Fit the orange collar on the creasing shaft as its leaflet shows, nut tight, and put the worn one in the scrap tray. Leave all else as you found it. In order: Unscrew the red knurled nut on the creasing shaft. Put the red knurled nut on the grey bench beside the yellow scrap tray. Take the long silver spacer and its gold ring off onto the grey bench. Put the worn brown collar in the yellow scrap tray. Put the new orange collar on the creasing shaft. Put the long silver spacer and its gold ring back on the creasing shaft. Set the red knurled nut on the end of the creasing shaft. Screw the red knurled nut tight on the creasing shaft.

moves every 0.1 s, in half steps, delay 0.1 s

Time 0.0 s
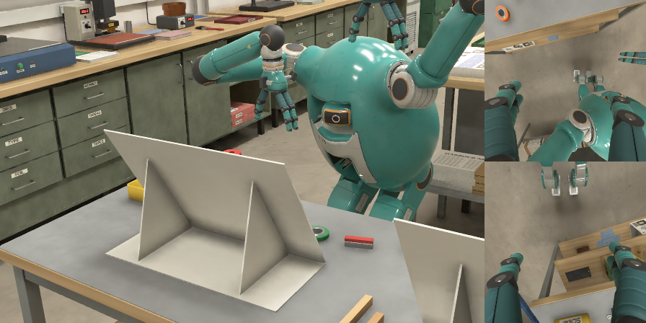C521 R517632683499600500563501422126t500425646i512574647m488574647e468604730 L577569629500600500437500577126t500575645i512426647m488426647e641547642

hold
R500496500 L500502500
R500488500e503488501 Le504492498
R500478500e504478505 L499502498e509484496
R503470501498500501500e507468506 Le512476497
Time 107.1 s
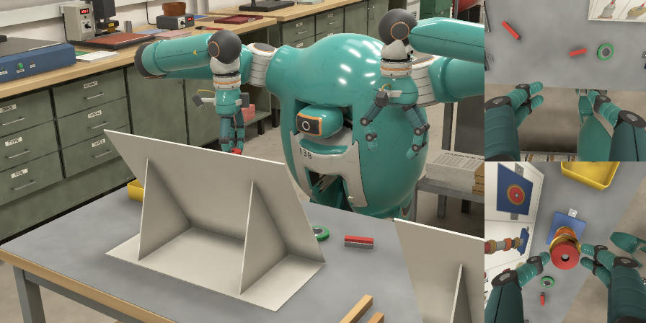C521 R489619587501600500512500599046t500468645i512531646m488531646e441577642 L571608549500600500418500557068t500543646i512458646m488458646e644568549

R500500500499396501500e501508496
R500500500500434500500
R500500500500476500500
hold
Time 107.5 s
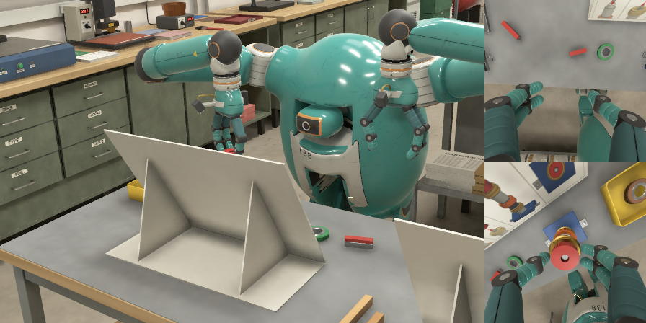C521 R489619587500600500453500589046t500468645i512531646m488531646e441579641 L571608549500600500418500557068t500543646i512458646m488458646e644568549

hold
R500500500500502500500t500504500i500497500m500496500
Rt500505500i500496500
R500500500500502500500t500505500m500496500
R500500500500506500500t500499500i500496500m500496500
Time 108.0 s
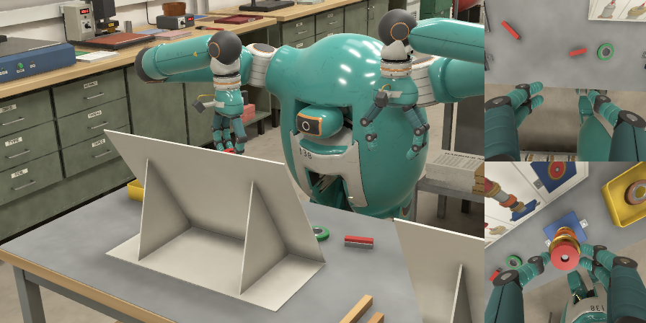C521 R489620587500600500453500588041t500470645i512529646m488528646e441580641 L571608549500600500418500557068t500543646i512458646m488458646e644568549

R500500500500518500500t500499500i500496501m500496501
R500500500500534500500i500496501
R500498500500564500500t500514497i500493498m500492498
R500498500500592500500t500525491i500485494m500483494
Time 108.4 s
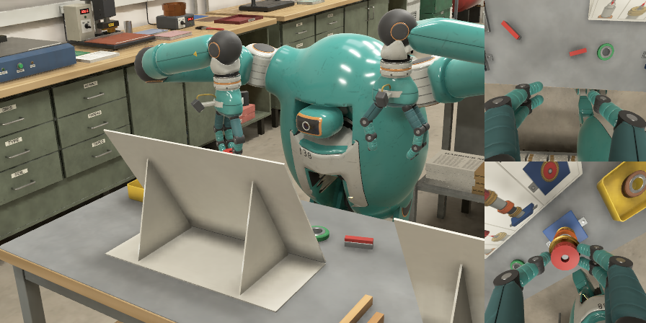C521 R489620587500600500466500594038t500470646i512525647m488526647e441579641 L571608549500600500418500557068t500543646i512458646m488458646e644568549

R500500500500604500500t500524491i500485494m500483494e500482506
R501500501501606499500t500523492i500484495m500483494
R501498501501606499500t500523492i500483495m500482494
R501498501500606500500
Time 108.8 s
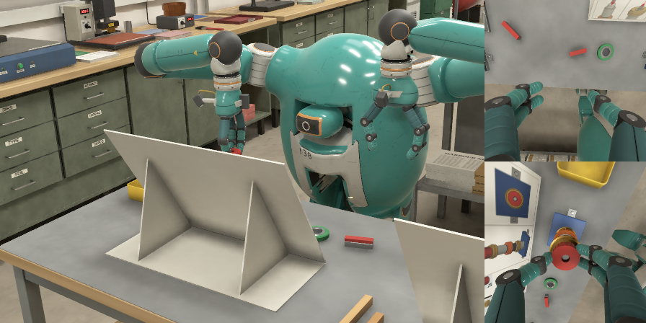C521 R489620587500600500547500589032t500474645i512524646m488524646e441576642 L571608549500600500418500557068t500543646i512458646m488458646e644568549

R501498501500608500500t500524491i500482494m500481494e502482504
R500498500501606499500t500523492i500483495m500482494
R500498500501606499500
R500498500500606500500t500522492i500484495m500483494e503478506
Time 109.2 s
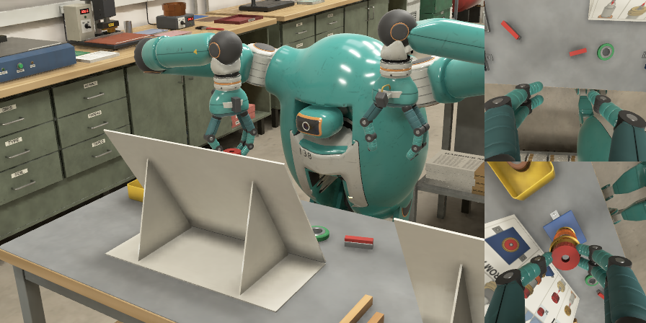C521 R489620587500600500592500538032t500474645i512523646m488524646e441573643 L571608549500600500418500557068t500543646i512458646m488458646e644568549

R500498500500606500500
R500498500499606499500t500520493i500485495m500484495
R501498499499606499500
R500498500500608500500e504480504
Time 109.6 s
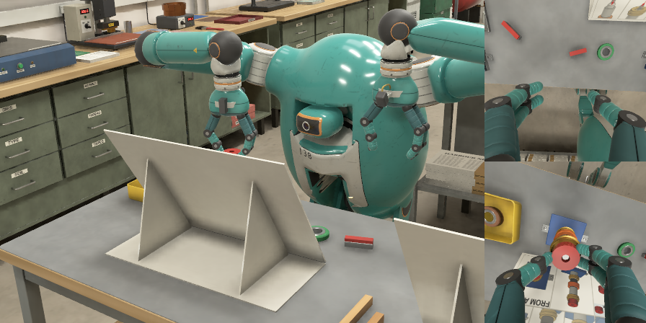C521 R489620587500600500592500461033t500474645i512524646m488524646e442570644 L571608549500600500418500557068t500543646i512458646m488458646e644568549

R500498500501606499500
R499498499500606497500
R499498499499606499500
R499498499500608500500e506476505
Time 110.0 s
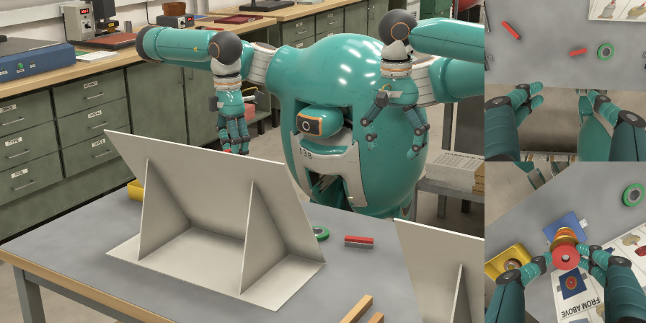C521 R489620587500600500536500407033t500474645i512524646m488524647e442567645 L571608549500600500418500557068t500543646i512458646m488458646e644568549

R499498499500606500500
R499498499500606500500
R499498499500608500500
R499498499500608500500e507478504
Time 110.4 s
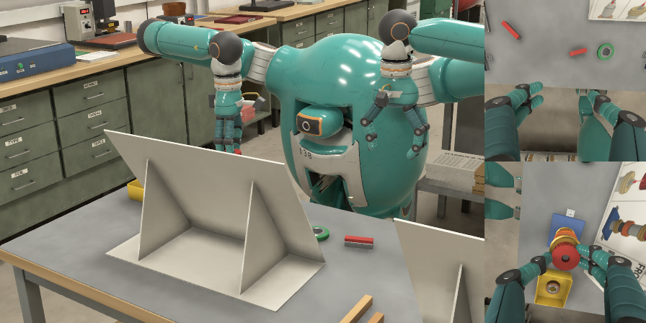C521 R489620587500600500459500409033t500474645i512524646m488524646e443563646 L571608549500600500418500557068t500543646i512458646m488458646e644568549

R497498500500606500500
R497498500500606500500
R497498500500606500500
R499498501500606500500e506478505
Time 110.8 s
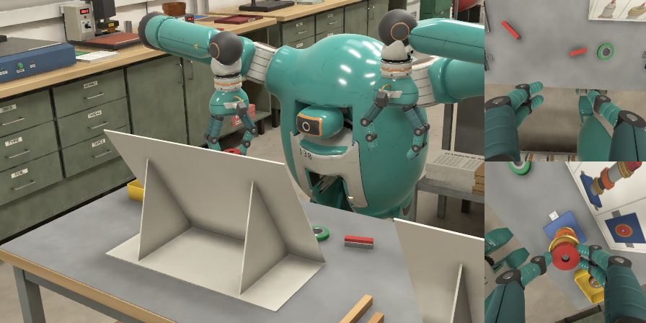C521 R489620587500600500406500466033t500474645i512524646m488524646e444559646 L571608549500600500418500557068t500543646i512458646m488458646e644568549

R499498501500606500500
R499498501500600500500
R499498501500564500500
Re506488503
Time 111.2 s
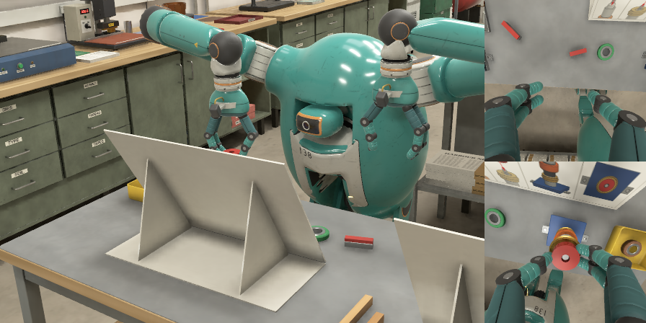C521 R489620587500600500412500547033t500474645i512524646m488524646e446555647 L571608549500600500418500557068t500543646i512458646m488458646e644568549

Rt500520494i500486496m500485496
R499496501500500500500
Rt500515496i500490497m500489497
R499498501500498500500t500505498i500496499m500496499
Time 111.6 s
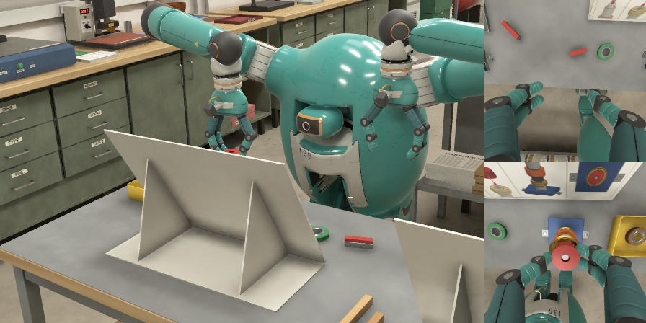C521 R489620587500600500414500551033t500473646i512523646m488524647e446554648 L571608549500600500418500557068t500543646i512458646m488458646e644568549

R499498501500490500500t500500499i500501500m500501500
R500498500500464500500t500498500i500502500m500502500
R500498500499436501500t500498500i500504500m500504500
R501500501499414501500t500497500i500504500m500504500
